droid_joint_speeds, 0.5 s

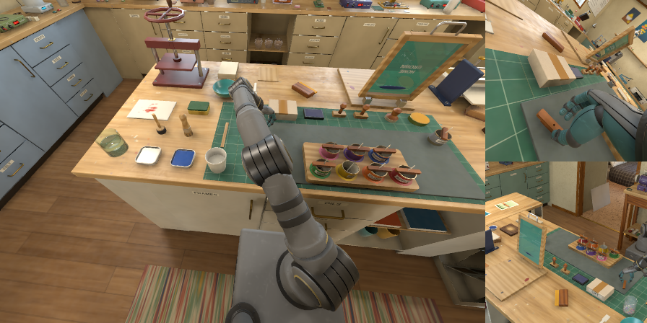R joints -44 50 -36 60 -11 73 88, 583 135 50, 0 0 -100, 42 -91 0, 26, tips 12 20 105, 20 59 105, 5 59 105. Torso joints 470. Base. Head 6 54. Camera 12 167 572, 58 6 -81, 10 -99 0

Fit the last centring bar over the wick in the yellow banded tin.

[0.00, 0.05, 0.01, 0.05, 0.01, -0.09, 0.04, 0.87, 0.000, 0.018, 0.000, 0.000, -0.018, 0.000, 0.000, -0.017, 0.000, 0.000, 0.000, 0.000, 0.000, 0.00, 0.00]
